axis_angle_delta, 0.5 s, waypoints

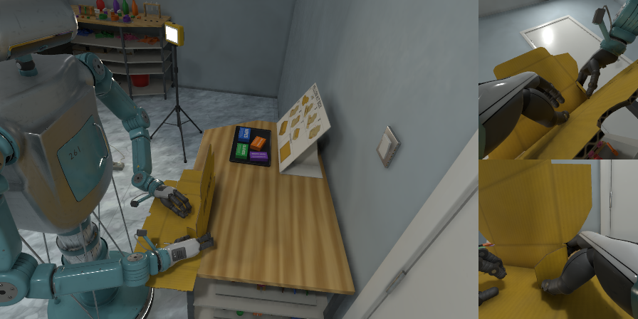R 481 -83 28, 21 82 -54, 95 -3 32, 56, tips 16 11 124, 21 82 125, 4 82 125. L 417 10 28, 74 -44 -52, -45 26 -86, 18, tips 15 -31 124, 21 -64 125, 4 -65 125. Base. Camera 582 -654 818, 1 79 -62, 99 7 9

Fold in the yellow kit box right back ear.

right position: 0.0 0.3 -2.5; rotation: -0.52 -0.85 0.03 1.0; gripper: 5.6; thumb: -0.3 -0.1 0.1; index: -0.1 -0.1 0.0; middle: 0.0 0.0 0.0
left position: -0.3 0.2 -1.4; rotation: 0.66 0.74 -0.13 1.2; gripper: 5.2; thumb: -0.1 3.3 0.1; index: 0.0 0.0 0.0; middle: 0.0 0.0 0.0
base: 0.0 0.0 0.0
